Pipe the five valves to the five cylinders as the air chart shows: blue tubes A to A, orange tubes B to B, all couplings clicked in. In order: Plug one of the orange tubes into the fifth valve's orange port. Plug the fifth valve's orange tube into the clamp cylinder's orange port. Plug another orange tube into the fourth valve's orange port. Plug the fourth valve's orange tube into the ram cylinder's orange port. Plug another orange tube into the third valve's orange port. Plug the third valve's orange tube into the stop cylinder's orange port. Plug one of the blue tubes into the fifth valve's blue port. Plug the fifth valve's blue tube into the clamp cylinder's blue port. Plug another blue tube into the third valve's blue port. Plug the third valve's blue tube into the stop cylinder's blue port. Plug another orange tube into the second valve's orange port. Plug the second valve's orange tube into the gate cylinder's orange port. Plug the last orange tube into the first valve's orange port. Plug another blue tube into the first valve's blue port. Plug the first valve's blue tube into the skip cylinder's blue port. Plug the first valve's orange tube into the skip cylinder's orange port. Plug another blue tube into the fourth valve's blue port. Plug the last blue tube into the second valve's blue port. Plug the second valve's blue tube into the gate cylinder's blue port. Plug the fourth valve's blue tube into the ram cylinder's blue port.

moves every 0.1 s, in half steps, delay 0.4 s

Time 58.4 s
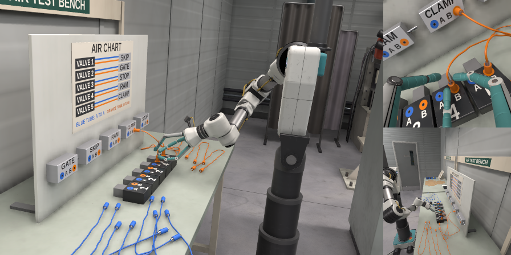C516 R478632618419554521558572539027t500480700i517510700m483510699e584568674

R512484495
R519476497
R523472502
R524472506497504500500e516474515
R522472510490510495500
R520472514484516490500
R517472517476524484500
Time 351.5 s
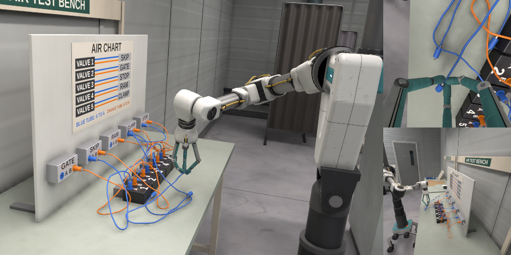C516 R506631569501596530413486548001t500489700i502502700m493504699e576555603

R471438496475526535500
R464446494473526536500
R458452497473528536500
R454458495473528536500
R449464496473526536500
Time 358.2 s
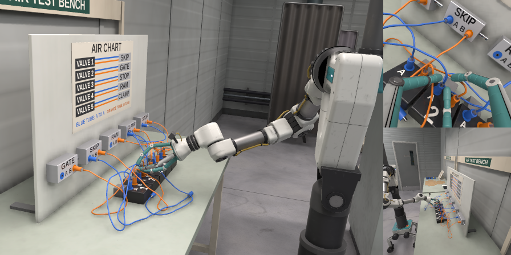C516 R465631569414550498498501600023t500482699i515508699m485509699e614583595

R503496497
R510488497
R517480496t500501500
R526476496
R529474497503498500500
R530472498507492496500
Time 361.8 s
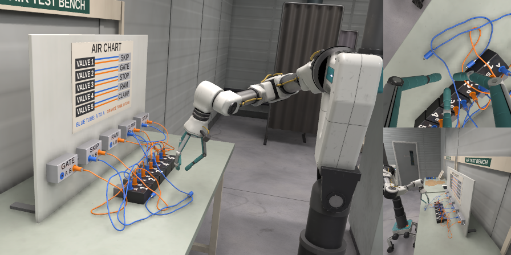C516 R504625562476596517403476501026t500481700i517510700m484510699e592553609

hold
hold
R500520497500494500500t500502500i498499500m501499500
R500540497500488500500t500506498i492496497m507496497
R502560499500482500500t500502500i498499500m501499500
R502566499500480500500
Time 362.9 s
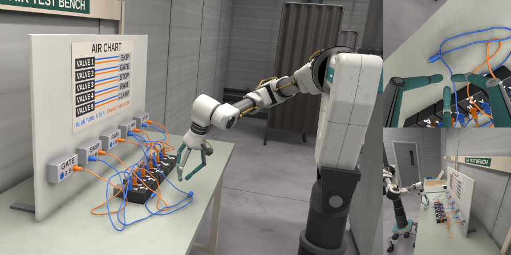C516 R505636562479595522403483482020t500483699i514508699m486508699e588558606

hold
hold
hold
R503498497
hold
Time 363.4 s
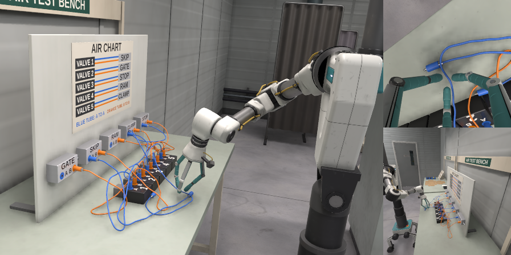C516 R505647562477595520405482474021t500483700i514509700m485508699e589561605

Rt500503500i498498500m502499500
Rt500505500i496497500m504498500
R500500497t500505500i496497500
Rt500505500i495498500m504498500
R500502497t500505500i495498500m504498500
Rt500505500i495498500m504498500
Rt500506500i495497500m504498500
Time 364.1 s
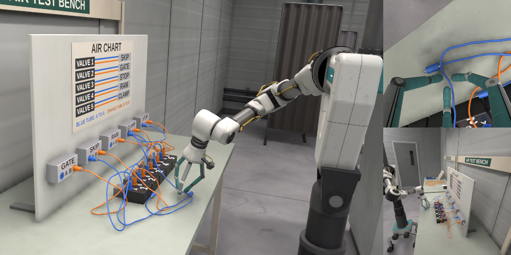C516 R505647562477595520405483474017t500486700i513507700m487508699e590562605

Rt500506500i495496500m505497500
Rt500507499i494495499
Rt500508499i493494498m506497499
Rt500504499i496496498m507497499
R503492497m508497499
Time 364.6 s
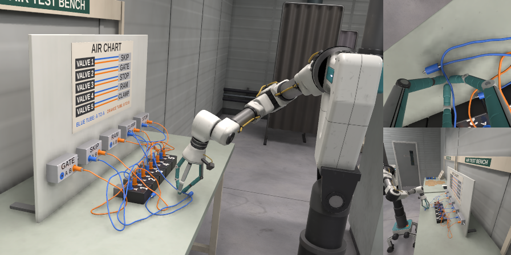C516 R505648562477595520405483474007t500492700i508506701m491505700e589562605

R503484497m508496499
R502470499m508496498
R502460499t500512496i487491494m512493494
R502458499t500519492i477486489m521489489
R502462499t500524489i471482484m528485484
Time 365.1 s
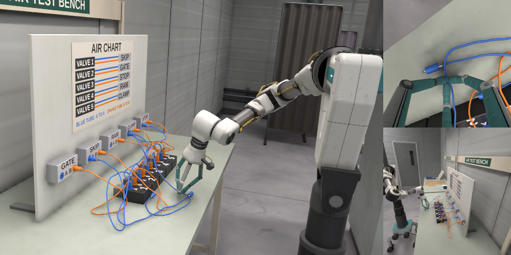C516 R505648562477595520405483474003t500494701i507506702m493503701e589562605

R500472497i471482485
hold
Rm527485486
hold
hold
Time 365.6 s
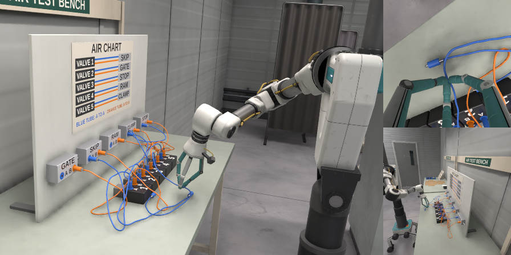C516 R505642562477595520405482473000t500495700i507505701m495502701e590559606

R516496510
R534496524
R552498540
R563502546
R566510549
R567518548
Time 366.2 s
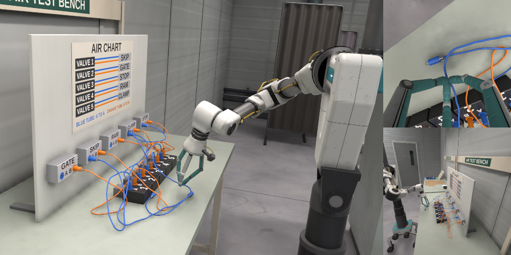C516 R505640562477595520405483474000t500496700i507506701m495502700e590559606

R563530546
R557538539
R542544527
R527542516
R516530507
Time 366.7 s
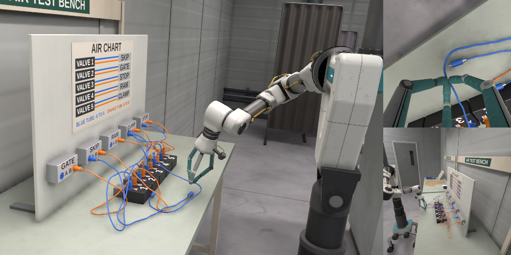C516 R516641571477595520405482474000t500496700i507506701m495502700e602552611

R507516502
hold
hold
hold
Rt500522490i472482486m526486486
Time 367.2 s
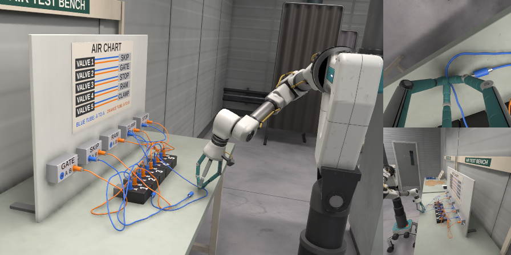C516 R523649577477595520405482474000t500496700i507506701m495502700e610549612

Rt500514493i481487490m517491490
Rt500498497i497497496m501500496
Rt500487499i508503499m489507499
Rt500485500i510505499m488509500
Rt500486502i511505501m487510502
Rt500496501i505502501m495504501
Ri501500500m499500500
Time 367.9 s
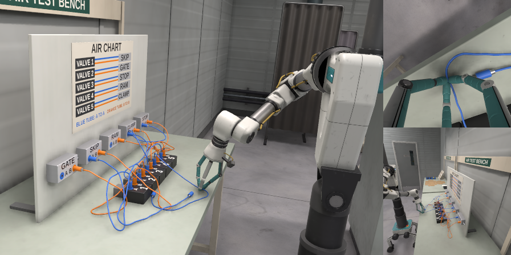C516 R524650577477595520405483474001t500495699i507505700m495502699e610550612

Rt500499500m501499500
Rm501499500
R500496497
R500484494
R499470493
R495460488e500480506
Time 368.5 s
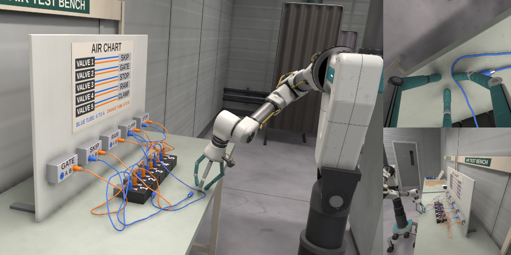C516 R524650577477595520405483474027t500481699i517510699m483510699e610550612

R491456484500502500500t500501500
R486458478500508500500
R482460473502518499500
R477462467502528499500
R476466463502538496500
R473470462502542496500
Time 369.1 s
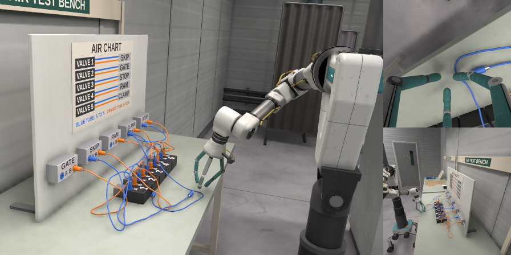C516 R523646576477595520405482474027t500480699i517510699m483510699e609548612

R472472461502546496500
R472476461503546497500
R472476461503546497500
R473480460502546496500
R472480458502544496500e426528469
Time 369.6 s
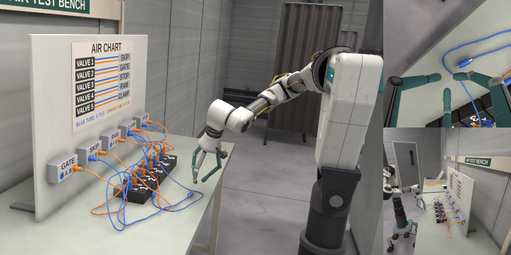C516 R519639570482595524402484491027t500481699i517510699m483510699e600553610

R471480459502540496500
R472484461503534497500
R481486472
R492492481502512499500
hold
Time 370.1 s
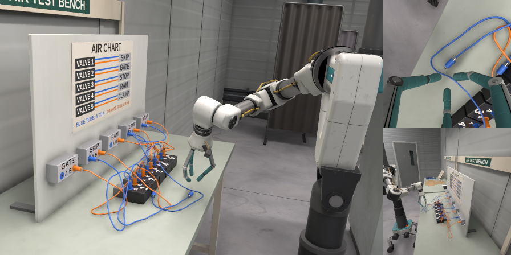C516 R514635563493595529403486522027t500481699i517510699m483510699e586561604

hold
R500498497
hold
R500500497
R502516496
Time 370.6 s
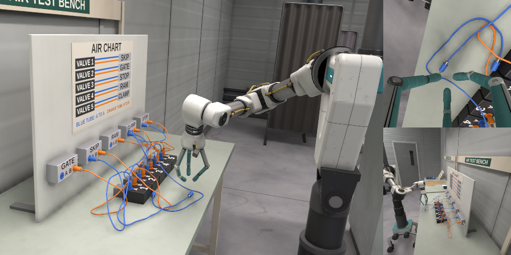C516 R511633559499595531408487536027t500481699i517510699m483510699e577564600

R502536493
R502552493
R502558493
R500560494
R502558496
R502552496
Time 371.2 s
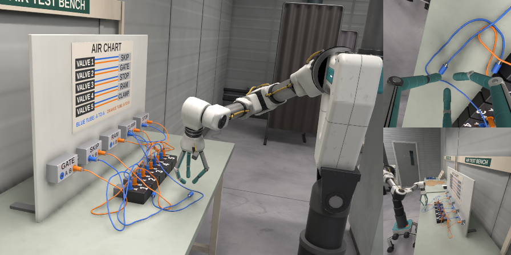C516 R511636558499595531408487536027t500481699i517510699m483510699e577565599

R502542496500500503500
R500526497
hold
hold
hold
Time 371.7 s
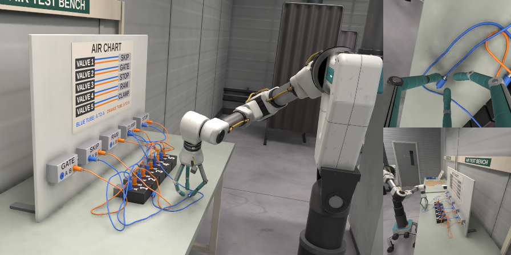C516 R511648558499595531408488536027t500481699i517510699m483510699e578570597

R502500499t500502500i499499500m502499500
Rt500504500i497498500m504497500
R502502499t500504500i497498501
R502504499t500504500i497498501m504497500
Rt500504500i497498501m504498500
Rt500504500i497498500m505498500
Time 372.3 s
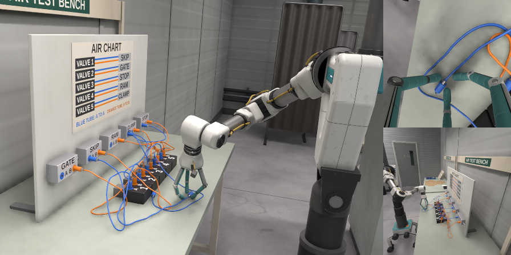C516 R511650558498595531408487536025t500482699i516509699m484509699e578571597

Rt500499500i497498500m501500500
Ri497498500
Ri497498500
Ri497498501
Ri497498501
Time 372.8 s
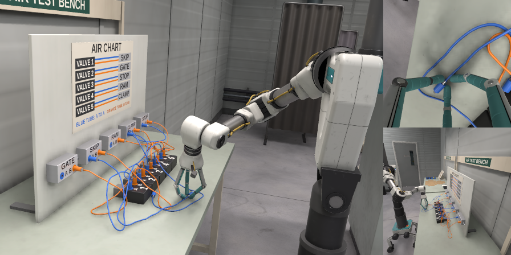C516 R510651558498595531408486536013t500488699i510506699m489507700e579571597

R503500497i496497500
R503496497i496496500
R503490497i495496500
R503480497
R502468499i498499499m501499499
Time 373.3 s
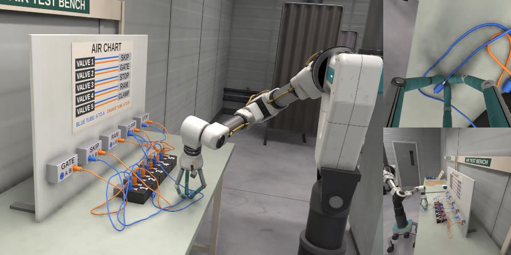C516 R510651558498595531408486536011t500487699i506505700m488508700e579571597

R502448499t500507498i491495495m510494496e496476511
R500432497t500515495i483490491m519489492e493470514
R502420496t500513495i484490492m516490493
R502418496t500505499i492495497m506496498
R503438497
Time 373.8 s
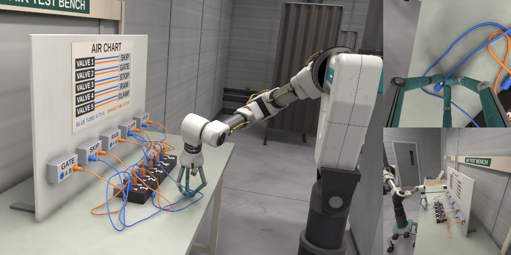C516 R511648558498595531408486536007t500485699i501501700m489507699e579570597

R502460499m504498499
Rt500506498m506497498
hold
hold
hold
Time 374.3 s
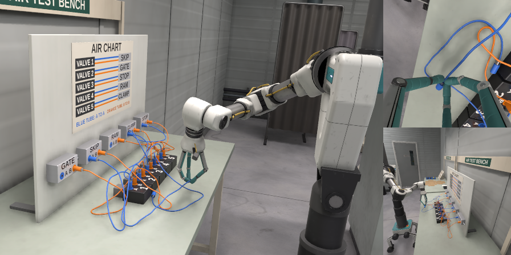C516 R511634558498595530408486536001t500487699i501500699m493503698e577565599

R498472491503492500500
R493444485506482500500e481468506
R481420469508470501500e458444507
R471412457511460501500e440428504
R461416442513454502500e425420495
R453422435513452502500e417416486
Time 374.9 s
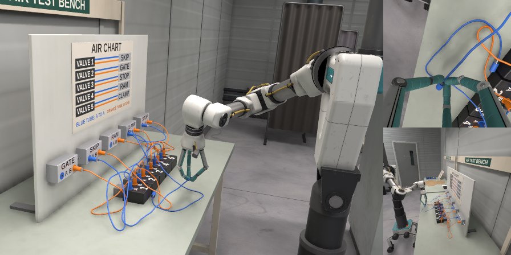C516 R511633558498595531408487536002t500487699i501500699m493504698e577564600

R445432429514452501500e411410479
R439438428514452501500e413416469
R434446425513452502500e418420462
R429452426513452502500e424420460
R426458426513452502500e431436456
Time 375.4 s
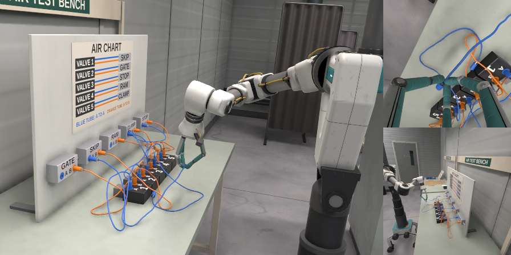C516 R504618550488593536402483510002t500487699i501500699m493504698e565552599

R423464429513452502500e439454453
R421468428513450502500e446468452
R419474430514450504500e451478452
R419478430512450505500e457480455
R416482429512450505500
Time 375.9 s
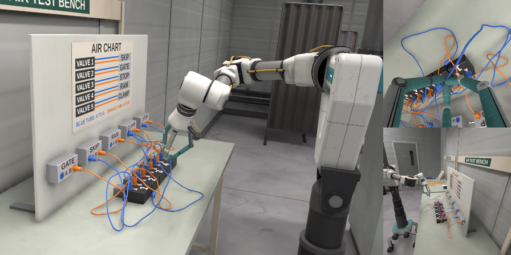C516 R490607536475589538404483477002t500487699i501500699m493504698e547537591

R415490431511452504500
R413496432513450502500
R414506434514450504500
R416518435514450504500e472514458
R418532438512450505500
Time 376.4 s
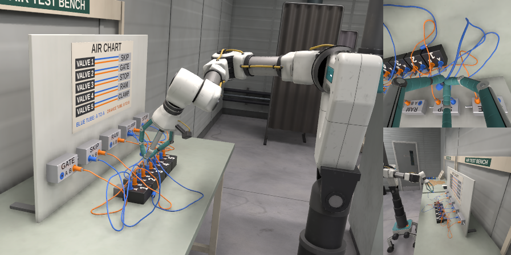C516 R473602523461585535418485445002t500487699i501500699m493504698e536531581

R422548446512450505500
R424560457512450505500
R424566470512452505500
R423566484511456504500
R424558497508464503500
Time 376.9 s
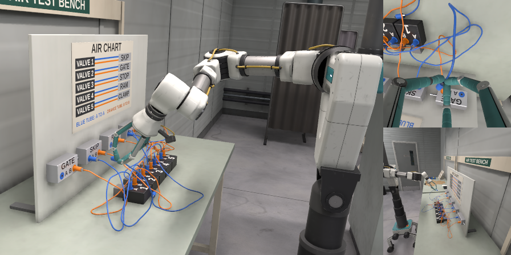C516 R455604509449582528440490420002t500487699i501500699m493504698e530532571

R430542504505476503500
R441528508e494508487
R463514506501494502500
hold
R494500500
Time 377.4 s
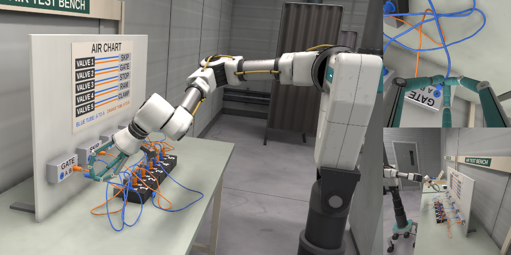C516 R439616503441579517468496405001t500487699i501500699m493504698e528537567

hold
hold
hold
R492492499
R483488501
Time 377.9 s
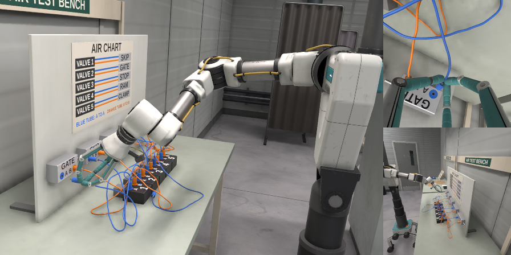C516 R431620504439578514473497404001t500487699i501500699m493504698e527538565

R473486505
R471490506
R475492505
R480494504
R483496501
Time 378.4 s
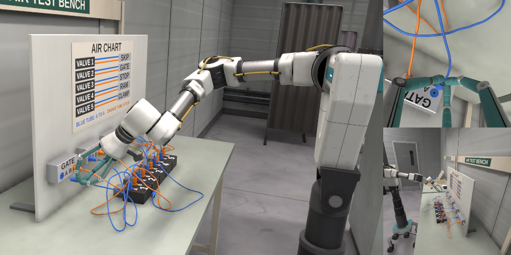C516 R429619505439578514473497404001t500487699i501500699m493504698e526537565

R486498502
R490498501
hold
hold
hold
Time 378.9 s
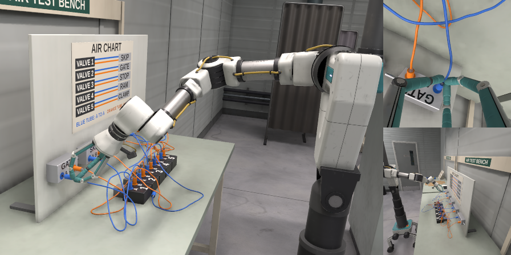C516 R424618506439578514473497404001t500487699i501500699m493504698e526537563

R494496500498500486500
R490494501495500475500
R483490501495500475500
R481490503
R478490505
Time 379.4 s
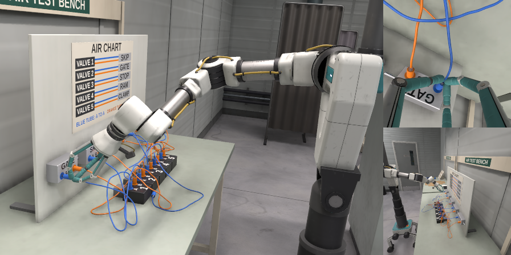C516 R424619506439578514473497404002t500487699i501500699m493504698e525537563

R478492505
R481494506
hold
hold
hold
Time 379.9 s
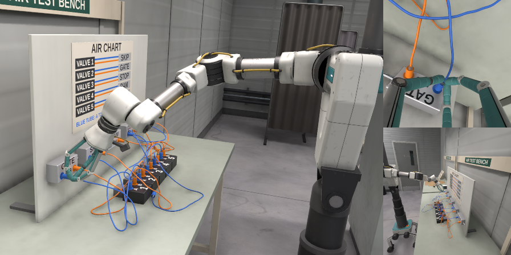C516 R422618506449585512473498404000t500488699i501501699m494503698e523534559

R497498500
R504500499
R507500499
R509500498
R509500498
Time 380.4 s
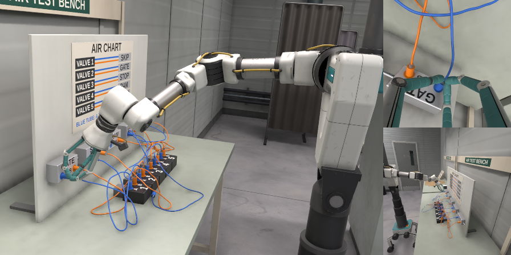C516 R421618507450586512473498404001t500487699i502500699m495503698e523534558

hold
hold
hold
hold
Rt500503499i497499498m500500499
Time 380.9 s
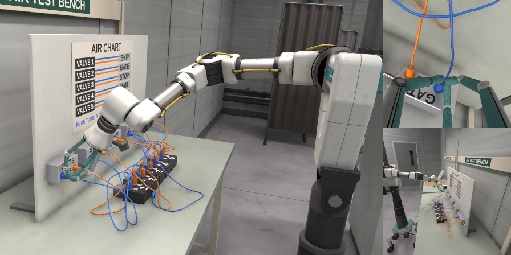C516 R422618507449585512473498404000t500487699i502500699m495503698e523534559

Rt500497500i507505499m493504501
Rt500494501i514509500m489506502
Rt500493501i516508501m491505502
hold
Ri504502500
Rm499501500
hold
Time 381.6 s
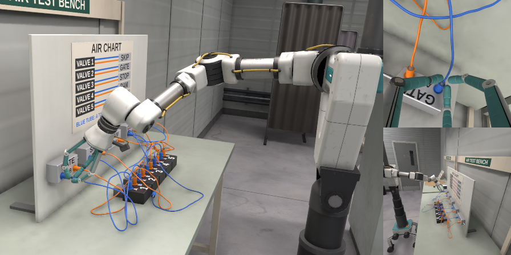C516 R422618507449585512473498404017t500483699i510507699m487507699e523534560

hold
R503496497
R510484497
R520468496e503478513
R536448496e509466526
R552436500e518458540
R575428507499500496500e525454555
R597428515498498491500e536452567
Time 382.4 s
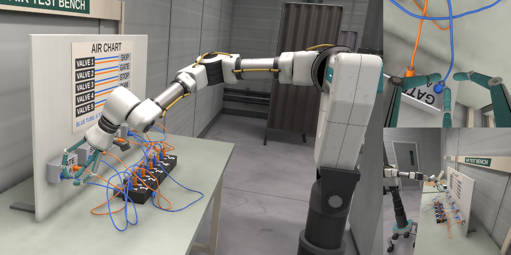C516 R423618507449585512473498404027t500480700i517510699m483510700e524534560

R614438526498496486500e544452576
R625448535497494481500
R631466543497494479500
R634482549498494476500
R633496552498494476500
